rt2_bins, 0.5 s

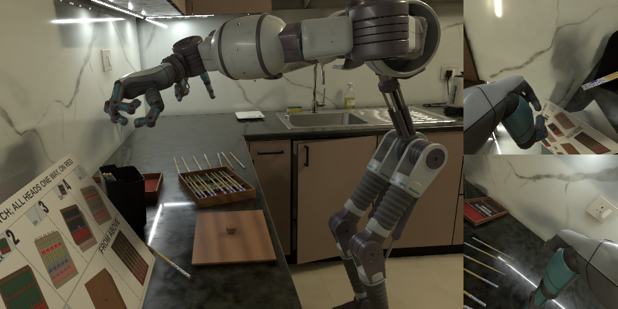R 676 -331 1066, 0 0 -100, 100 0 0, 119, tips 21 -14 152, 30 130 154, 6 130 154. L 893 483 1118, 19 71 -68, -97 2 -25, 2, tips 24 -42 133, 27 -74 135, 9 -54 93. Base. Camera 814 1361 1284, -16 -95 -28, -98 18 -4

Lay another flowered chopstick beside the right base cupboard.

0 128 128 128 128 128 128 0 128 128 128 128 128 128 128 128 128 144 92 94 124 155 155 251 128 128 128 128 128 128 128 128 128 128 128 128
